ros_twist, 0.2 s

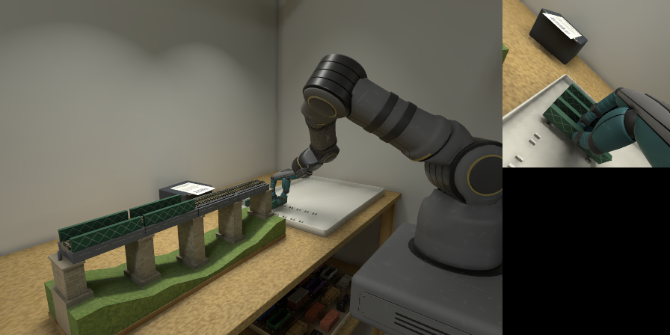R 525 -94 876, 15 9 -98, 99 0 15, 0, tips 13 33 104, 17 45 105, 3 46 105. Base. Camera 6 622 1181, 64 -74 -23, -76 -65 -1

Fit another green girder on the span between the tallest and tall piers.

twist: {linear: {x: -0.011, y: 0.043, z: 0.155}, angular: {x: -0.05, y: -0.06, z: 0.01}}
gripper: {position: 0.000}
thumb: {thumb_x: 0.000, thumb_y: 0.000, thumb_z: 0.000}
index: {index_x: 0.000, index_y: 0.000, index_z: 0.000}
middle: {middle_x: 0.000, middle_y: 0.000, middle_z: 0.000}
cmd_vel: {linear: {x: 0.000, y: 0.000}, angular: {z: 0.00}}
